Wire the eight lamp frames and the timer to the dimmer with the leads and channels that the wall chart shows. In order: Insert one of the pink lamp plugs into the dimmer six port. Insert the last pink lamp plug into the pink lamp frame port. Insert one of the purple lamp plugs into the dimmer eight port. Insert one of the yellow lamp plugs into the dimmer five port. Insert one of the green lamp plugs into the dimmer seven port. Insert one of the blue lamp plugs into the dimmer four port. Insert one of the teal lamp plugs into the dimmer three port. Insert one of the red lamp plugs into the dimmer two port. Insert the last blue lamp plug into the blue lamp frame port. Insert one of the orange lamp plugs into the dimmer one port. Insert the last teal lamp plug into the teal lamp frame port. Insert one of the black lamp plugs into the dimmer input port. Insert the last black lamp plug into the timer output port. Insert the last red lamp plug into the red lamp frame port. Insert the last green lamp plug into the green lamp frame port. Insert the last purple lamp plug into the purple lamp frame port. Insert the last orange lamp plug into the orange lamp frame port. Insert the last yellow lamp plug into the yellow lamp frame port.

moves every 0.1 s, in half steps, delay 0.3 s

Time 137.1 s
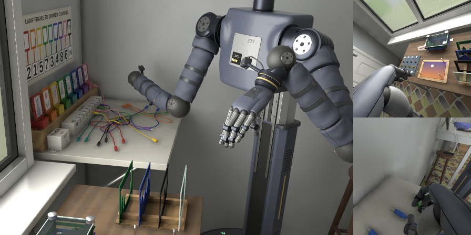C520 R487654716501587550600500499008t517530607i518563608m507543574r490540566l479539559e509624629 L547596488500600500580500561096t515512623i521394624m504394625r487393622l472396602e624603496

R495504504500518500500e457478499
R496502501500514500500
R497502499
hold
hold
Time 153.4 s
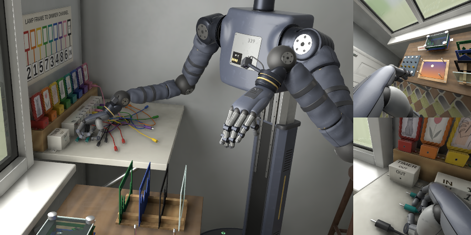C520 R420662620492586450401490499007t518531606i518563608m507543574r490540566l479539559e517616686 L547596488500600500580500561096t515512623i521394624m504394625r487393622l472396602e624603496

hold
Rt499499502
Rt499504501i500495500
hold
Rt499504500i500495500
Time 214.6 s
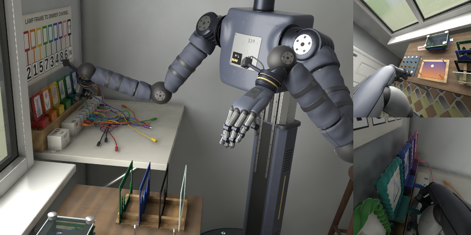C520 R397638677456589510523500597001t514535605i518558609m507545563r490543556l478542551e491615644 L547596488500600500580500561096t515512623i521394624m504394625r487393622l472396602e624603496

R504498500i499504499m500500502r500499501l500499501
R506492500t502500500i500502499m500499506r500499502
R512482498t503499500m500498507r500498506l501498505
R527472486500494500500i500499500m500499507r500499504l501499504
R541468474500484500500m499500505r500497504
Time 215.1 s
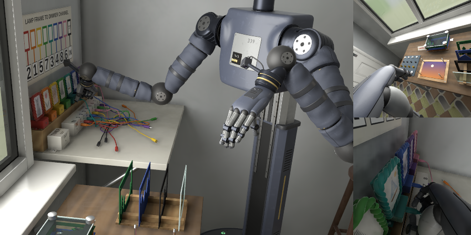C520 R398638676456589510523500597007t514532606i518564608m507544565r490542557l478541551e492616644 L547596488500600500580500561096t515512623i521394624m504394625r487393622l472396602e624603496

R556474455500470500500t501500501m499500504r500498503l501499503e563536508
R564482442501456502500r500499503
R558494440501446502500l500499502e585536539
R547502444501440502500r500501502l500500502e579526562
R537510450500436500500e572516567
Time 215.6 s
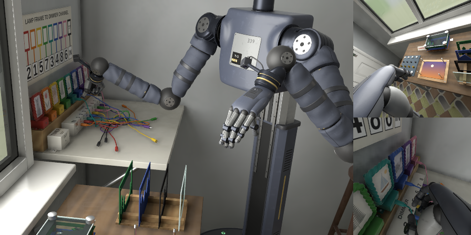C520 R410631667455589501502500600007t517531607i518563608m506543574r490539564l479539557e505624645 L547596488500600500580500561096t515512623i521394624m504394625r487393622l472396602e624603496

R530516455498432501500e566510563
R526516456498432501500e562502562
R526514456499432503500e552494566
R524514457497432503500e544488571
R524516457496432501500
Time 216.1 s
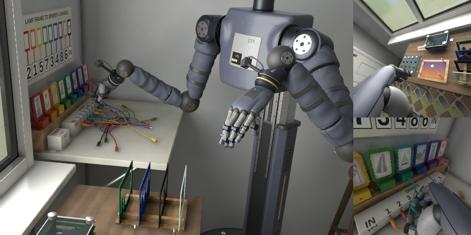C520 R421633652461589475445500583007t517531607i518563608m506543574r490540566l479539559e524628661 L547596488500600500580500561096t515512623i521394624m504394625r487393622l472396602e624603496

R522516456496432501500
R522516456496432501500
R524516455497432499500
R522520456497436499500
R518532461496448501500
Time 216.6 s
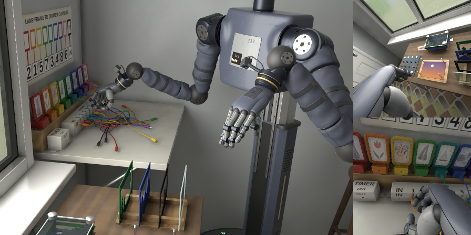C520 R429638639483588455406500534007t517531607i518563608m506543574r490540566l479539559e532622680 L547596488500600500580500561096t515512623i521394624m504394625r487393622l472396602e624603496

R516544468496462501500
R514554475497476499500
R512558481499486498500
R510548486500492500500
R505530492
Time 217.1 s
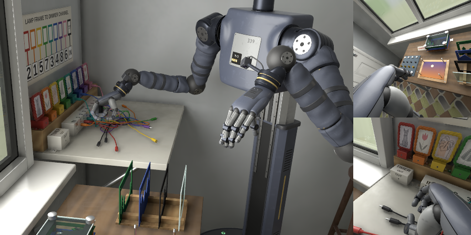C520 R435647628504587451400500491007t517531607i518563608m506543574r490540566l479539559e529616690 L547596488500600500580500561096t515512623i521394624m504394625r487393622l472396602e624603496

R503514497
R500504500
hold
hold
hold
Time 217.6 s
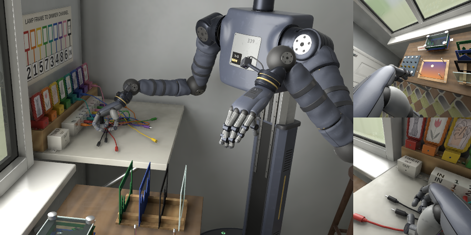C520 R437655626506587451401500488007t517531607i518563608m506543574r490540566l479539559e530617689 L547596488500600500580500561096t515512623i521394624m504394625r487393622l472396602e624603496

hold
R502510489
R503522480
R504530477
R503530480
R503526486
R500520494
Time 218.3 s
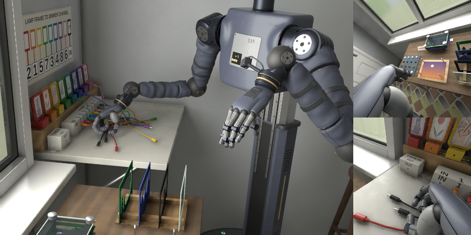C520 R437659623506587451401500488007t517531607i518563608m506543574r490540566l479539559e530619686 L547596488500600500580500561096t515512623i521394624m504394625r487393622l472396602e624603496

R499512498
hold
hold
hold
hold
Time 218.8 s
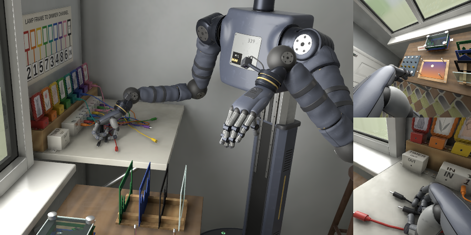C520 R437662621505587451401499488007t517531607i518562607m506543574r490540566l479539559e530620684 L547596488500600500580500561096t515512623i521394624m504394625r487393622l472396602e624603496

Ri499502502
Rt500505499i500496501
Rt500505500
R504508499t500504500
Rt500502500i500501500
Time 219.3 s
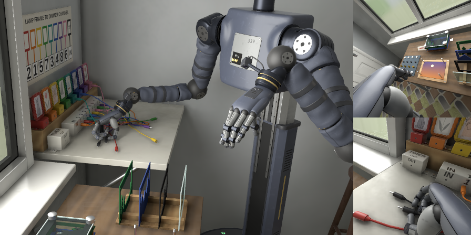C520 R437662621505587451401499488005t517532607i518562607m506543574r490540566l479539559e530620684 L547596488500600500580500561096t515512623i521394624m504394625r487393622l472396602e624603496

hold
Rt500498499i500500501
Rt500499499i500497500m500501499
Rt501502498i501494499m500500497r500500497l500501498
Rt500502501i499501501m500500501r500500501l500500501
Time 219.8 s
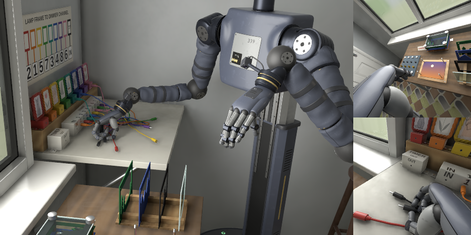C520 R437662621505587451401499488002t517536606i518562607m506543574r490540566l479539559e530620684 L547596488500600500580500561096t515512623i521394624m504394625r487393622l472396602e624603496

Rt500503501i499502501m500500502r500500501l500500501
Rt500499500i500499500m500500501
Rt501502498i501496499m500501498r500500498l500501498
Rt501504497i501493498m500500497r500500497l501500497
Rm500500497r500500497l501501497
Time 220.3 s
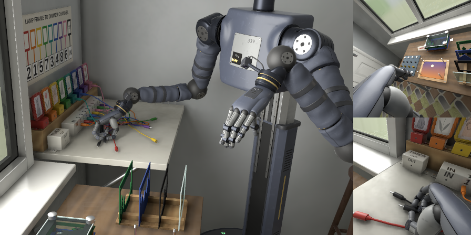C520 R437662621505587451401499488000t518537606i518561607m506543574r490540566l479539560e531620684 L547596488500600500580500561096t515512623i521394624m504394625r487393622l472396602e624603496

Rm500500497r500500497l501501498
Rm500500497r500500497l500500498
Ri501494498m500500497r500500497l500500498
Rt500504498m500500497r500500497l500500498
Rm500500497r500501497l500501498
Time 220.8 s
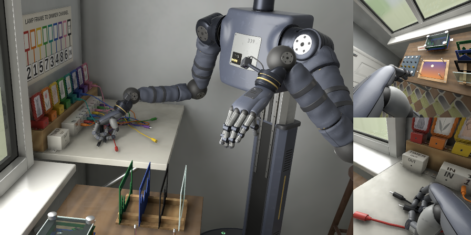C520 R437662621505587451401499488000t518537605i518560607m506544569r490540561l479540556e530620684 L547596488500600500580500561096t515512623i521394624m504394625r487393622l472396602e624603496

Rm500500497l500501498
R504502499
R504494499m500501498r499501498l500501498
R503474501499506498500
R498450505498516501500i501495498m500501499r500501499
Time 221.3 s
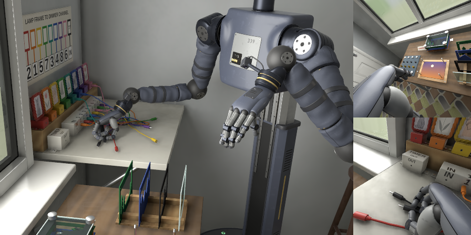C520 R437662621506587451401499488000t518537605i518559607m506544564r490541558l479541552e530620684 L547596488500600500580500561096t515512623i521394624m504394625r487393622l472396602e624603496

R492436507500530500500t500502499i500497499r500502499
R489428511502548499500i500498499m500500501r500501501l500500501
R486426514502560499500i500497499
R484434515500566500500t500503499e505528423
R484450515500568500500t500504498i501496498e485514448
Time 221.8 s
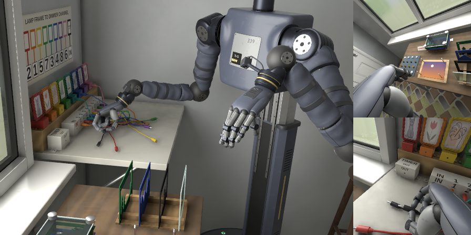C520 R436649622495587451401500510000t518537605i518559607m506545563r490543556l478542551e534624678 L547596489500600500580500561096t515512623i521394624m504394625r487393622l472396602e624603496

R483468513502568499500i501495498m500500499r500500499l501500499e476510458
R483482513502568499500t501505497i501495497e464506462
R485490510502568499500t501506497i501494497r500501499e455502466
R484494508502566499500e444500465
R482494509502566499500e442498453
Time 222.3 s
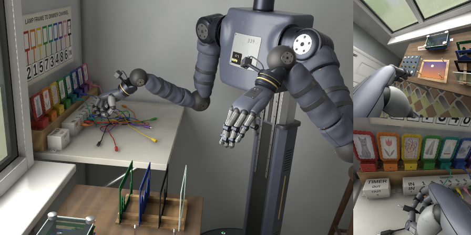C520 R431637627467587463425500567000t518537605i518559608m506545563r490542556l478542551e531628663 L547596489500600500580500561096t515512623i521394624m504394625r487393622l472396602e624603496

R481496511501566497500e446498435
R482500509499566498500e451494422
R484518508502560499500
R484546508502548499500
R480568510499536498500t500505498i501495498
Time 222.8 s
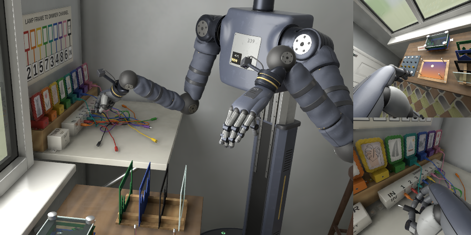C520 R425636631453587489478501598000t518537605i518558607m506545563r490543556l479542551e517628648 L547596488500600500580500561096t515512623i521394624m504394625r487393622l472396602e624603496

R476580511499526498500t500504498
R475576507500516500500t500505498
R472556506t500506497i501494497
R476532505500502500500
R484514504
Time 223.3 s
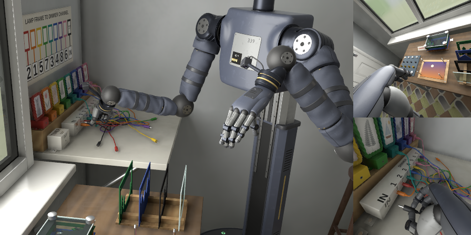C520 R420654634453588505510500599000t518537606i518558608m506545563r490543556l479542551e513626638 L547596488500600500580500561096t515512623i521394624m504394625r487393622l472396602e624603496

R492504501i501495497
R496500500t500503499i500497498
Rm500500501r500499501l500500501e496500508
Rm500500502l500499501
Rr500499502l500499502
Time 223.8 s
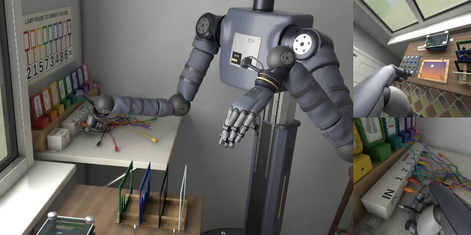C520 R416658634453588505511500599000t518537606i518558608m506545563r490543556l479542551e510625637 L547596488500600500580500561096t515512623i521394624m504394625r487393622l472396602e624603496

hold
hold
hold
hold
hold
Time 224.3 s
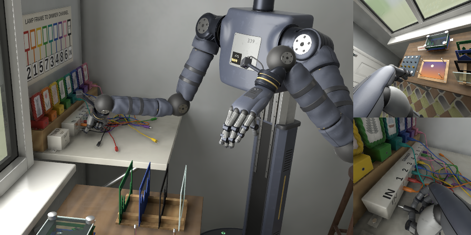C520 R416658634453588505511500599000t518537606i518558608m506544565r490542558l478541553e509625638 L547596488500600500580500561096t515512623i521394624m504394625r487393622l472396602e624603496

R496498501499502498500
R493496503499504498500
R488496502501504497500
R487496500
R488498502
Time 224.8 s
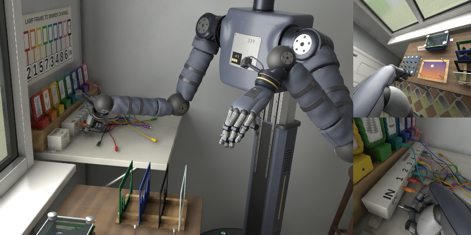C520 R415658634453588505512500599000t518537606i518558608m506544565r490542558l478541553e508625637 L547596488500600500580500561096t515512623i521394624m504394625r487393622l472396602e624603496

R492500501
hold
Rt501503499m500500501
R498500501t501504498i501496498
Rm500500499r499501499l500500499
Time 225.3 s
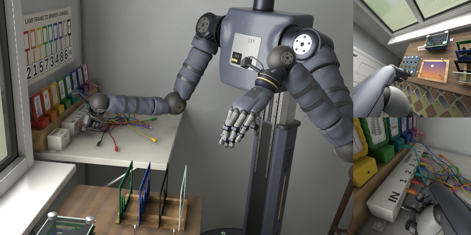C520 R413658635454589507513500599000t517537606i518559607m506545565r490542558l478541553e506623636 L547596488500600500580500561096t515512623i521394624m504394625r487393622l472396602e624603496

Rt501505498i501495498r499501498
R498500501t501507497i501493497
R496500501t502512493i502488493
R496502501500502500500t503517490i503484490
R494502502500504500500m500500499l501501499
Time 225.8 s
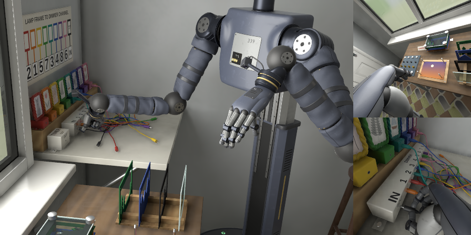C520 R413657635454589506513500599000t517537606i518559608m506544564r489543557l478541552e506623636 L547596488500600500580500561096t515512623i521394624m504394625r487393622l472396602e624603496

R492500501500504500500
R490500502498504501500
R492500501500506500500m500501499
R491500499500506500500
R489498500500506500500
